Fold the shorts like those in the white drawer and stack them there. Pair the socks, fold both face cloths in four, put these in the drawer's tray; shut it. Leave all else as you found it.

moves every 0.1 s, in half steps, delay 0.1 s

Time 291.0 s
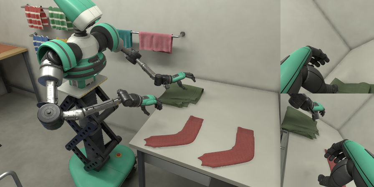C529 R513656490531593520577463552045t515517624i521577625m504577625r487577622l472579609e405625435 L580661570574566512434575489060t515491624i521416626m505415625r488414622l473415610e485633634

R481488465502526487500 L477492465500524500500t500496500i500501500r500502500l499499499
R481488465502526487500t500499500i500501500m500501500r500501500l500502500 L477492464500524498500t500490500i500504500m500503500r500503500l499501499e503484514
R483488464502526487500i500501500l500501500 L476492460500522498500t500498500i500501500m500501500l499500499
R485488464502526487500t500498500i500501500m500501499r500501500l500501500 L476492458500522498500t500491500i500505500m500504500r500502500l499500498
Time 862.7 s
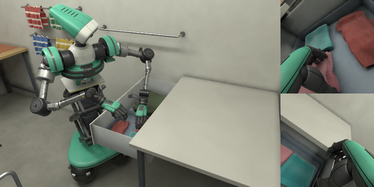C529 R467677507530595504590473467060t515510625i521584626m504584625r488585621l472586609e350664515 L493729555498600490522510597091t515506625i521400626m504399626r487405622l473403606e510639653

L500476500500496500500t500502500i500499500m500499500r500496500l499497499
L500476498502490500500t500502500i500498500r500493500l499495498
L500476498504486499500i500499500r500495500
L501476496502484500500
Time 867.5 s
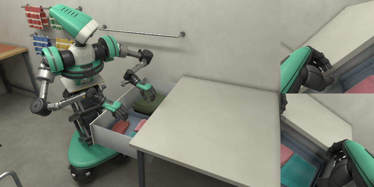C529 R469678509530595505591473470060t515510625i521584626m504584625r488585621l472586609e350664512 L512679554532593482419537546019t515470625i521436625m504436625r488435622l473433609e503642657

B483466558
B482462566
B481460572
B480459573
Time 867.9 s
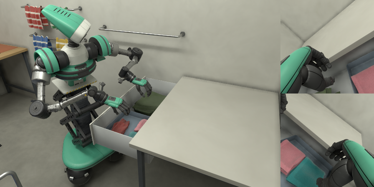C529 R469677520529595509595473484060t515510625i521584626m504584625r488585621l472586609e352664506 L505679571535593487413537533020t515470625i521436625m504436625r488435622l473433609e484642670

B480460570
B482464564
B485470555
B488477543
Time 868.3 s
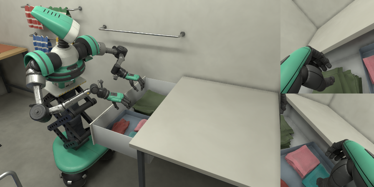C529 R468677537526595515596473506060t515510625i521584626m504584625r488585621l472586609e359664496 L491679595537593495408538513020t515471625i521436625m504436625r488435622l473433609e446642687

B492484528
B496493513
hold
hold
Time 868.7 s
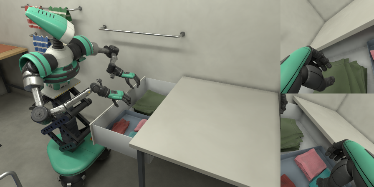C529 R468677542525595517595473513060t515510625i521584626m504584625r488585621l472586609e360664494 L487679601538593498408538506020t515471625i521436625m504436625r488435622l473433609e437642690

hold
hold
hold
E493500
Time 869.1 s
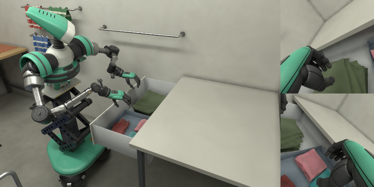C529 R468677542525595517595473512060t515510625i521584626m504584625r488585621l472586609e360664494 L487679601537593498407537506020t515471625i521436625m504436625r488435622l473433609e437642690

E470502
E440505
E416508
E410508
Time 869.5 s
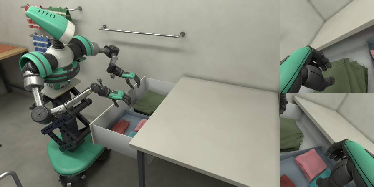C529 R468677542525595517595473512060t515510625i521584626m504584625r488585621l472586609e360664494 L487679601537593498407537506020t515471625i521436625m504436625r488435622l473433609e437642690

E427507
hold
hold
hold
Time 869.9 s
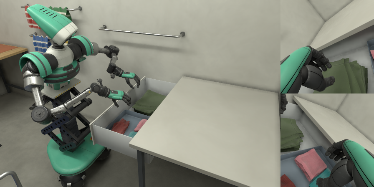C529 R468677542525595517595473512060t515510625i521584626m504584625r488585621l472586609e360664494 L487679601537593498407537506020t515471625i521436625m504436625r488435622l473433609e437642690

hold
hold
hold
hold
L494500499499504494500t500499500i500502500m500501500r500502500l500502500
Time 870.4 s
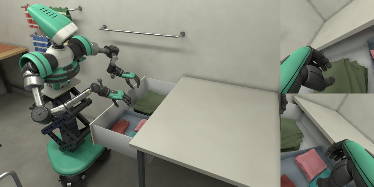C529 R468677542525595517595473512060t515510625i521584626m504584625r488585621l472586609e360664494 L487679601537593498407537506020t515471625i521436625m504436625r488435622l473433609e437642690

L487502498498508488500t500497500i500503500m500502500r500503500
L479504498497512482500t500494499m500501500r500503500l500504500
L473504499494514479500t501484495i500507498m500503499r500505500l500505500
L467506498494516477500t500497500i500504500m500504500l500503500
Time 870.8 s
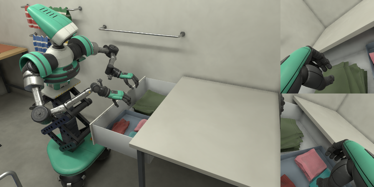C529 R468677542525595517595473512060t515510625i521584626m504584625r488585621l472586609e360664494 L484679601546588493412547511013t515466624i521438625m504437625r488438622l473436609e436641692

L465510500496516476500t500499501i500504500r500505500l500504500
L464510500496516476500i500502501m500504501l500503500
L464510502494516477500t500498500i500504500m500504500r500505500l500504500
L462512503494516475500t500496500i500505500m500505500r500505500l500504500
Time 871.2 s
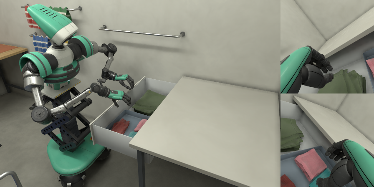C529 R468677542525595517595473512060t515510625i521584626m504584625r488585621l472586609e360664494 L477681600560579484424562519005t515462624i521443625m504442625r488443622l473441609e431640696

L458512505494514475500t500496500i500505500m500505500r500505500l500504500
L452514506492514477500t500496500i500504500m500505500l500504500
L447514509490514479500t500495498i500503498m500501499l500503500
L445518510490512479500t502480492i499511495m500505497
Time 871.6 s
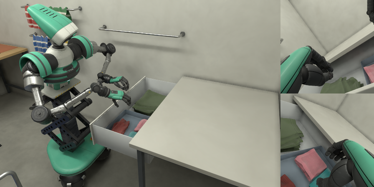C529 R468677542525595517595473512060t515510625i521584626m504584625r488585621l472586609e360664494 L467684601571565472440576523000t515458624i521448626m504448625r488449622l473446609e426640700

L445520512490512479500t503475489i499514494m500506497
L451524511490512479500t502486495i499510497m500503499
L461528507492512479500t501496499i499505498m500501500
L470538503493508483500t501501500i498503499m500499500
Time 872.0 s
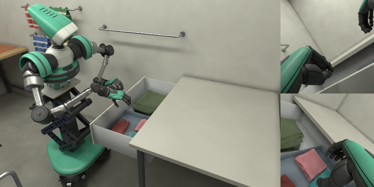C529 R468677542525595517595473512060t515510625i521584626m504584625r488585621l472586609e360664494 L457688603576553463452585523000t514454623i522448626m504449624r488449622l473447609e424643701

L480546501494504487500
L488552500494502491500t501498499e496540478
L496552499497500494500i500503499m500501500
L505542495
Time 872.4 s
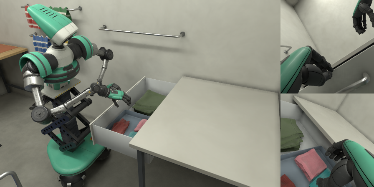C529 R468677542525595517595473512060t515510625i521584626m504584625r488585621l472586609e360664494 L454698603579544458461590520000t514457624i521448626m504448624r488449622l473447609e422651698

L508530497
L506516499
hold
hold
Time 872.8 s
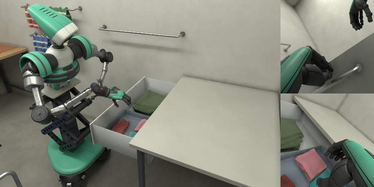C529 R468677542525595517595473512060t515510625i521584626m504584625r488585621l472586609e360664494 L455703602580544459461590520000t514457624i522448626m504448625r488449622l473447609e421655695

hold
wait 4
L504500499
L508500497
L509500494
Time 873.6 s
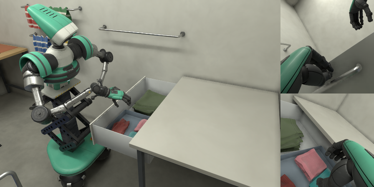C529 R468677542525595517595473512060t515510625i521584626m504584625r488585621l472586609e360664494 L455703602580544459461590520000t514457624i522448626m504448625r488449622l473447609e421655695

L509500494
L509500494
L509500494
L509498494
